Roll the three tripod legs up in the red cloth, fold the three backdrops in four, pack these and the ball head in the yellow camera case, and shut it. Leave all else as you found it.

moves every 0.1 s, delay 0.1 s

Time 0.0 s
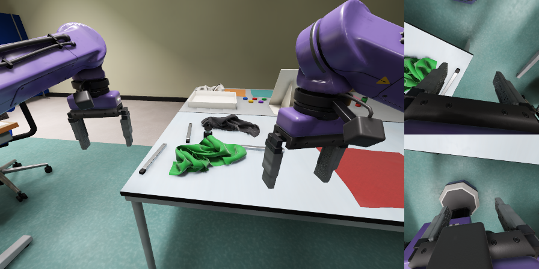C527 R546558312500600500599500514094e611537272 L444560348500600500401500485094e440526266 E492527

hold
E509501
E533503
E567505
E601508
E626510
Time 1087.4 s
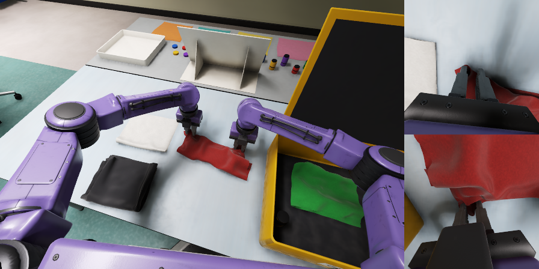C554 R542661347500600500404500528020e602593290 L492661367501600500596499473021e431582314 E506554

R500504500
hold
hold
hold
R500503500
hold
hold
R500504500
hold
L499503500
hold
R500503500 L499504501
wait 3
R500504500
hold
hold
R500503500500500500495 L499504500500500501495
hold
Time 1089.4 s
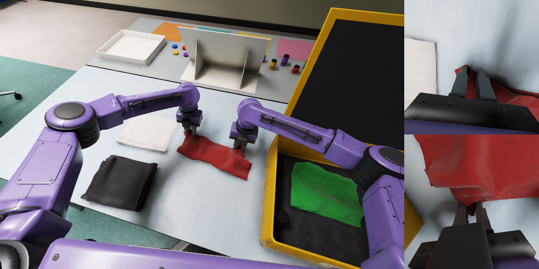C554 R542661347500600500404500528020e602593290 L492661367501600500596499473021e431582314 E506554

R500504500
L499504501500500500497
hold
hold
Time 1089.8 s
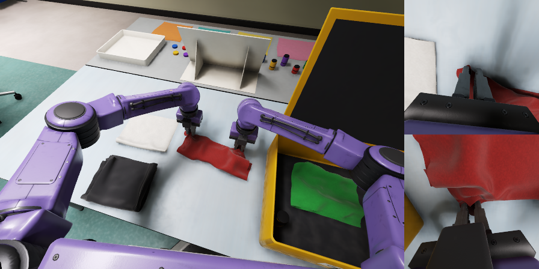C554 R542661347500600501404500528015e602593290 L492661366500600500596500473014e431582314 E506554

R501503500500500500495 L498504501500500501497
hold
L498504501500500501497
R500504500
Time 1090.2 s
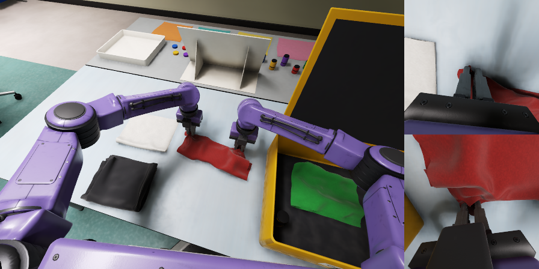C554 R542661347500600501404500528015e603593290 L492661366501600500596499473011e431582314 E506554

L499504500500500500503
hold
L499503500
L499504500
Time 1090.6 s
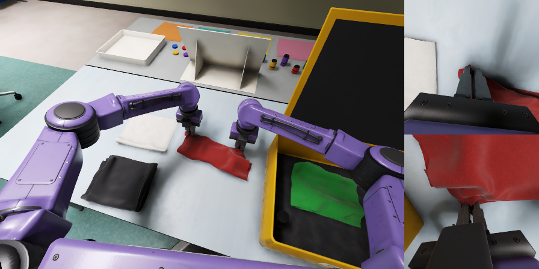C554 R542661347500600501404500528010e603592290 L492661367501600500596499473010e431582314 E506554

R500503500
hold
L499504500500501501500
hold
R500504500
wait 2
R500503500
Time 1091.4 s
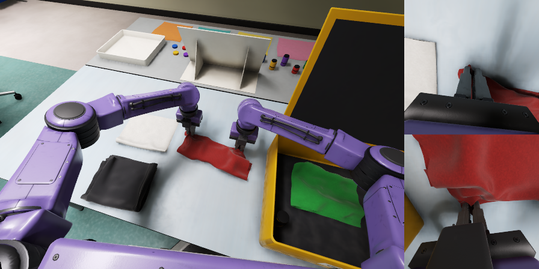C554 R542661347500600501404500528010e603592290 L492661367500600500596500472010e431582314 E506554

hold
hold
R500504500
hold
hold
R500503500
hold
hold
R500504500
hold
hold
hold
R500503500
hold
hold
R500504500
hold
hold
hold
R500503500
hold
hold
R500504500
hold
hold
hold
R500503500
L499505500
R500504500
L499504500
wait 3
R500503500
R500503500499500500497 L499504500500500500497
R500504500
hold
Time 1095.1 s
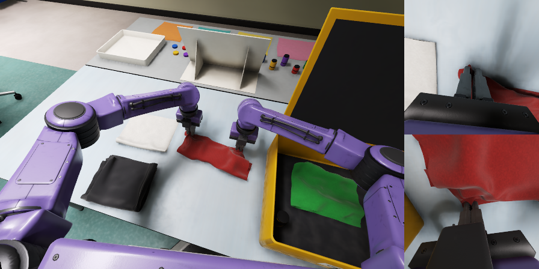C554 R542661347500600501404500528005e603592290 L492661366501600500596499473005e431582314 E506554

hold
R500503500500499500495
hold
R500504501
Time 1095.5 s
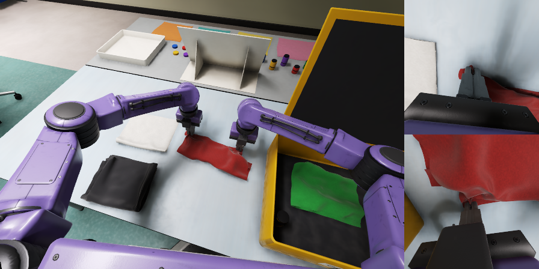C554 R542661347500600500404500528002e602592290 L492661367501600500596499473005e431582314 E506554

hold
hold
hold
R500503500
L499505500
R500504500
L499504500
hold
hold
hold
hold
hold
R500503500
hold
R500504500
hold
hold
hold
hold
hold
hold
hold
hold
hold
hold
hold
hold
hold
hold
R500503500
hold
R500504500
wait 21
R500503500
R500502500 L499503501500500501500
R500500500 L499501501
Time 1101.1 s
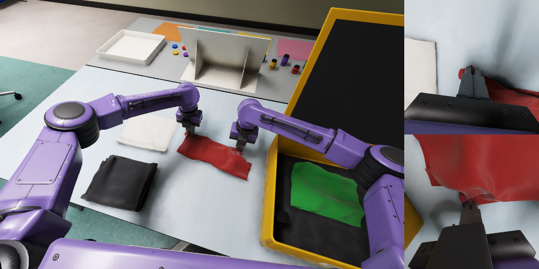C554 R542661347500600501404500527002e603592290 L492661366501600500596499473005e431582314 E506554

R500497500499500500500 L499499501
R501494500 L498495501
R501490500 L498491500500500501495
R501487500 L499488500
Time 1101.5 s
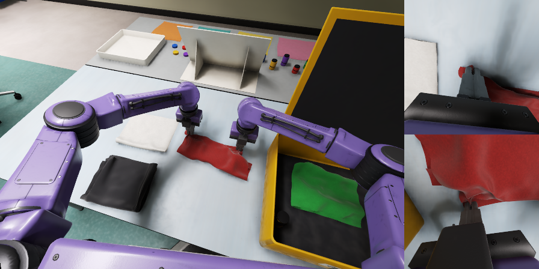C554 R542660346500600500404500527002e603591290 L491660366500600500596500473004e431581313 E506554

R501486499 L499486500
R501485498 L499486500
R501485497 L499485499
R501482497 L499484497
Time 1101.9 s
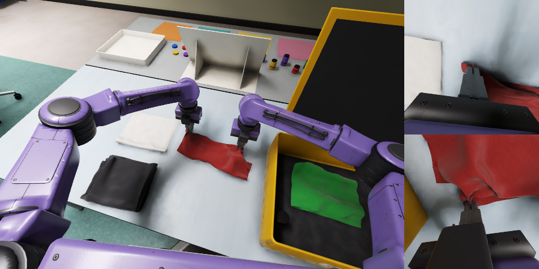C554 R543656346500600500404500527002e604589290 L491656366499600500596501473002e430579314 E506554

R501481496 L498482496
R502480494e505493498 L497481496
R502479493 L497480495
R502477492 L497479495e491492499
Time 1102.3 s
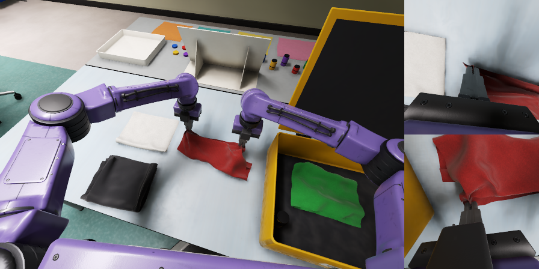C554 R543649345500600500404500527002e605586290 L490650365499600500596501473002e428576313 E506554

R502476492 L497479493
R501477492 L497479494
R501479492 L497480494
R501484494 L498485495
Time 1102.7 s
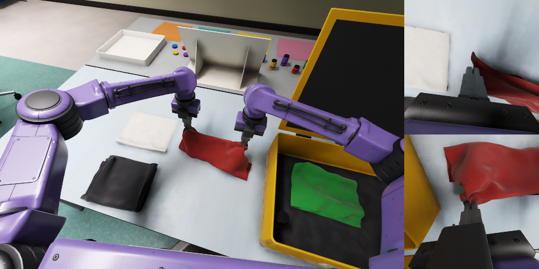C554 R544643342500600500404500527002e608583288 L489644364499600500596501473002e425573313 E506554

R501488495 L498489497
hold
hold
R500499500 L500499500
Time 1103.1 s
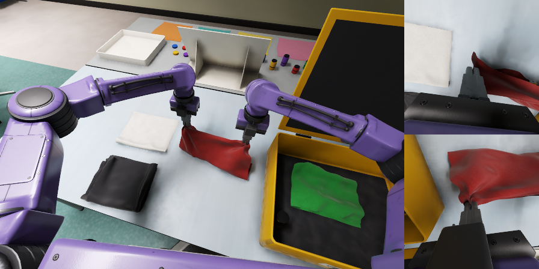C554 R544638341500600500404500527002e609580288 L489640362499600500596501473002e423570312 E506554

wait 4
R500498499 L499498498
R499495497500501500500 L499496496
R498490493 L498492493500501500500
R497486489500501500500 L497488490
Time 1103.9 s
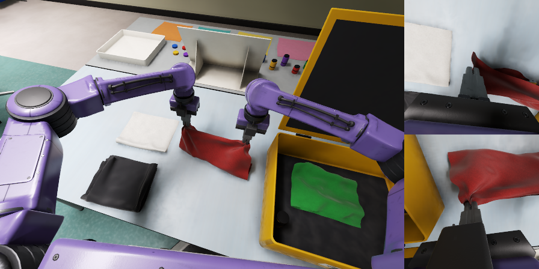C554 R544638340500600500404500528002e609579288 L489640362499600500596501473002e423570312 E506554

R496482485500502500500e506492496 L496485486500502500500
R495480483e506491496 L495484483500502500500
R494480481500502500500e506490496 L495484481
R493480480500502500500e505488497 L495486481499502500500
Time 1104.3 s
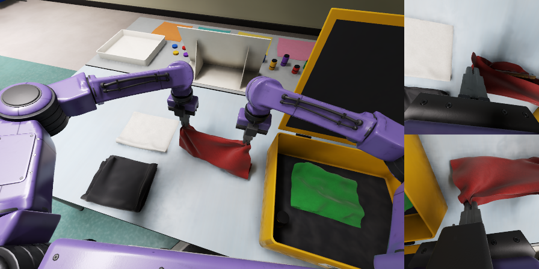C554 R543633336500600500404500529002e611577287 L488635358500600501596501471002e420567311 E506554

R493483479500503500500e504488496 L495488480499502500500
R493485478e503489497 L495490480499503499500
R493487477499502500500e505491496 L494492479
R493489475499502500500 L494494479500503500500
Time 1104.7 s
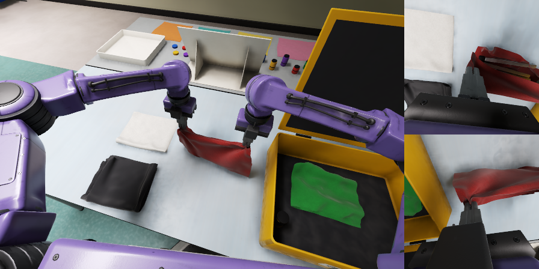C554 R541627330500600501405500532002e612573286 L486631352500600500595500469002e415564309 E506554

R492489474499503500500 L494495478
R492491473 L495496477500503500500
R492492473500503500500 L495497477499502500500
R492493472 L495497477499503500500e487500493
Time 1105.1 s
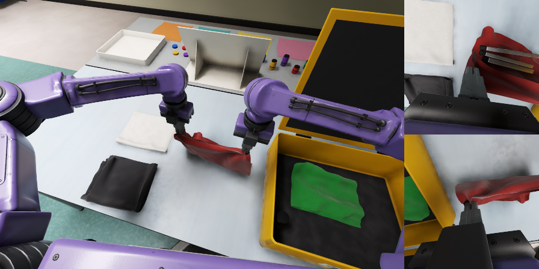C554 R538623322500600500406500535002e613570284 L484630345500600501594500466002e410563306 E506554

R492495472500502500500 L494498477
R492497473499502500500e501498499 L494499477500503500500
R492500473499502500500 L494501477
R492502474500502500500 L494503477
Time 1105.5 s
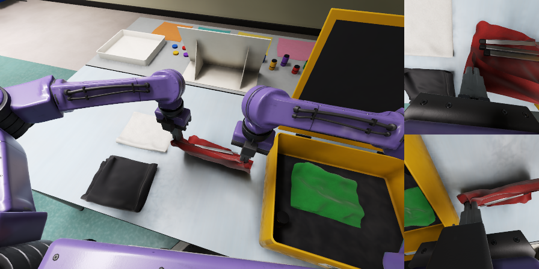C554 R536622313500600500407500537002e614567284 L482629337500600500593500463002e406563304 E506554

R492505474500502500500 L495505477499501500500
R492507474 L495506478499502500500
R492510474 L495508478
R492511474499501500500 L494509478
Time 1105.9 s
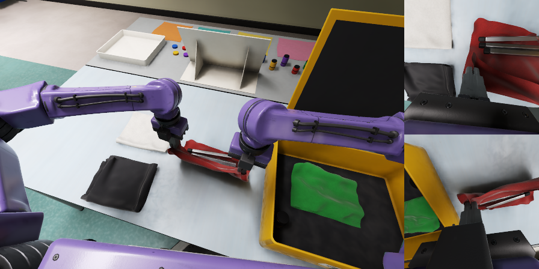C554 R533623304500600500408500539002e614567284 L481630330501600500592500462002e402563301 E506554

R493512476 L495510479500501500500e490506494
R494512479500501500500 L495510482e492507495
R495510484500501500500 L497508486
R497508489 L498506491500501501500
